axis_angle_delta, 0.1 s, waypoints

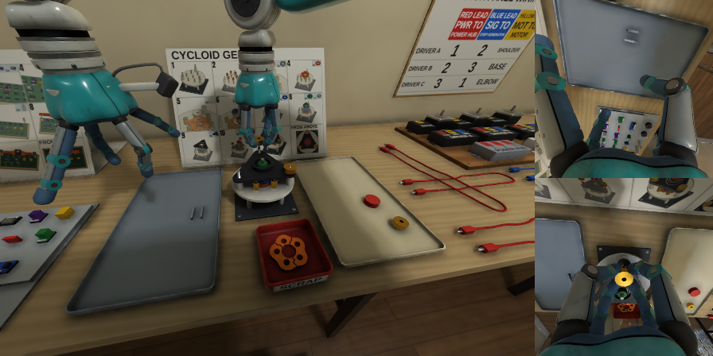R 513 -59 115, 1 0 -100, -68 -74 -1, 19, tips 0 -16 123, 16 0 123, 0 16 123, -16 0 123. L 428 156 131, 0 1 -100, -57 -82 -1, 62, tips 0 37 123, 96 0 108, 0 -38 123, -95 0 110. Base. Head -10 38. Camera 162 -15 286, 77 -14 -62, -18 -98 0

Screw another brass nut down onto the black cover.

right position: 0.0 0.0 -0.7; rotation: 0.03 0.05 1.00 1.7; gripper: 0.5; thumb: 0.0 1.4 -0.7; index: -2.0 0.0 -1.1; middle: 0.1 -1.9 -1.0; ring: 1.8 0.0 -1.0
left position: 0.0 -0.1 0.0; rotation: -0.12 0.14 -0.98 0.4; gripper: 6.2; thumb: 0.0 0.0 0.0; index: 0.0 0.0 0.0; middle: 0.0 0.0 0.0; ring: -0.2 0.0 -0.2
base: 0.0 0.0 0.0
